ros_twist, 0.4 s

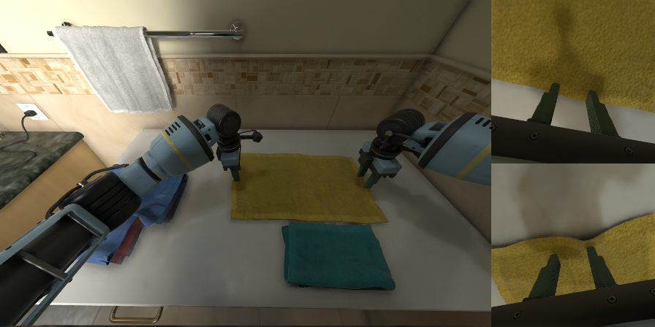R 560 -400 826, 0 -11 -99, -100 3 0, 40. L 590 30 825, 0 -13 -99, -100 3 0, 39. Base. Head 0 46. Camera 213 0 1258, 70 0 -72, 0 -100 0

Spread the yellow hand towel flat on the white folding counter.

right_twist: {linear: {x: 0.002, y: -0.001, z: -0.050}, angular: {x: 0.05, y: 0.00, z: -0.05}}
right_gripper: {position: 0.040}
left_twist: {linear: {x: -0.008, y: -0.008, z: -0.048}, angular: {x: -0.02, y: 0.01, z: -0.06}}
left_gripper: {position: 0.039}
cmd_vel: {linear: {x: 0.000, y: 0.000}, angular: {z: 0.000}}
head: {pan: 0.00, tilt: 0.00}
